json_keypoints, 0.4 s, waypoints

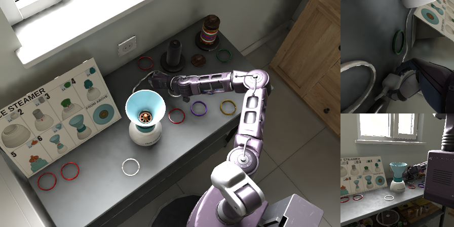R 523 -413 29, 48 -62 -62, 71 69 -14, 37, tips 13 13 104, 20 63 105, 5 61 105, -8 36 49, -18 35 44. Base. Camera 167 222 1306, 16 -37 -91, -84 -53 7
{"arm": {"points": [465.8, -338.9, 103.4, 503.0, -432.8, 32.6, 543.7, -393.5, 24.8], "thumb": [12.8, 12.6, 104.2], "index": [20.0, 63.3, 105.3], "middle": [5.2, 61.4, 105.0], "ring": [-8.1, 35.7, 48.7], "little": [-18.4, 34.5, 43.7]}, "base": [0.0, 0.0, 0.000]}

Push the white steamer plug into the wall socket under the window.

{"arm": {"points": [440.8, -357.0, 86.6, 511.2, -438.4, 29.5, 534.3, -403.6, 23.9], "thumb": [14.0, 19.7, 103.4], "index": [19.9, 58.4, 104.7], "middle": [5.2, 58.7, 104.2], "ring": [-8.1, 35.8, 48.7], "little": [-18.3, 34.5, 43.5]}, "base": [-0.1, -0.1, 0.000]}
